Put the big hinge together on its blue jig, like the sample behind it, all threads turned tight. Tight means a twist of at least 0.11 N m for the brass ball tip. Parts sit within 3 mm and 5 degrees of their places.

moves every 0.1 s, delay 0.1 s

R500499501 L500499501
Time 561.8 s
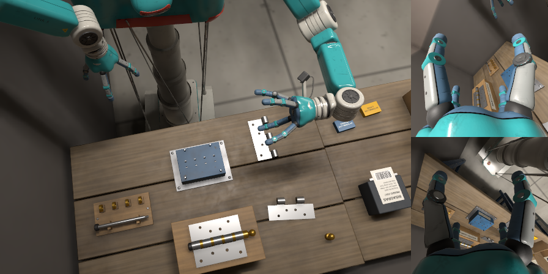C571 R431698369500600501600500507126t500427623i572500623m500572623r428500623e387588356 L538686331401507488489509599126t500573623i573500623m500427623r427500623e583691408

B495500500
B483500500
B469500500
B457500500
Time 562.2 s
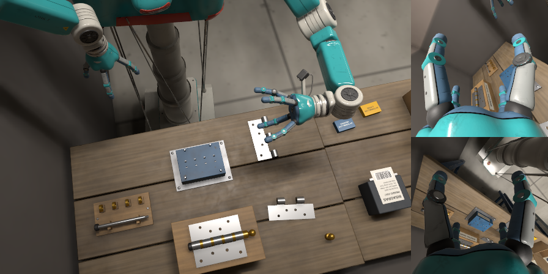C571 R431698373499600502600500507126t500427623i572500623m500572623r428500623e387588359 L538687335401507488489509599126t500573623i573500623m500427623r427500623e583691411

B449500500
B448500499
B452500499
B461500499
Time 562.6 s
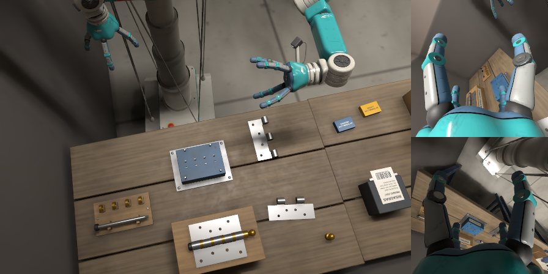C571 R429697397500600501600500507126t500427623i572500623m500572623r428500623e386588380 L536686359401507488489509599126t500573623i573500623m500427623r427500623e581691432

B475500499
B490500501
L500500496 B498500508
B499500522
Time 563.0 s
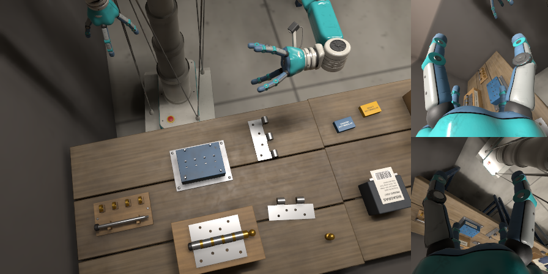C571 R429697405500600500600500507126t500427623i572500623m500572623r428500623e385588391 L535686367401507488489510599126t500573623i573500623m500427623r427500623e580691443

B500500539
L501497507 B501502550
R501498503 B501504557
L501500498 B500505566
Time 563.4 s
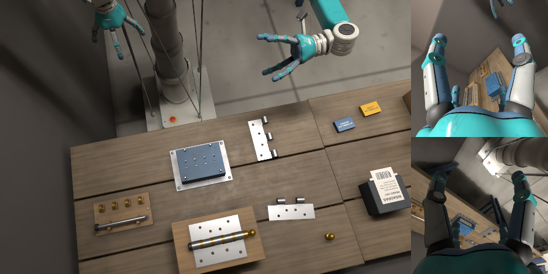C571 R435697403500600500598500519126t500427623i572500623m500572623r428500623e392588385 L545686377403507477478510597126t500573623i573500623m500427623r427500623e581691455

B501505574
L500499502 B501507575
B500510568
R500499499 B500512563
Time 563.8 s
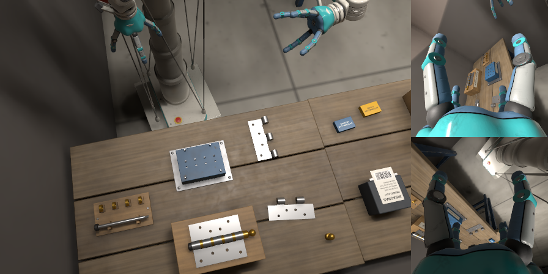C571 R449698398499600501592500539126t500427623i572500623m500572623r428500623e410588372 L562686397410507457457509590126t500573623i573500623m500427623r427500623e580691481

B501514561
B501516550
B501518537
L499498499 B502519526
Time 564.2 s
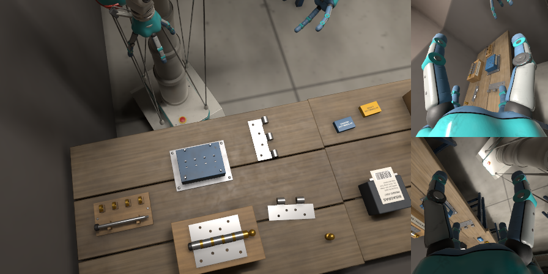C571 R460698397499600501584501554126t500427623i572500623m500572623r428500623e426588365 L571686414418507442443509582126t500573623i573500623m500427623r427500623e575691502

B503520516
B507521505
L499499500 B517522499
R500499500 B529522487
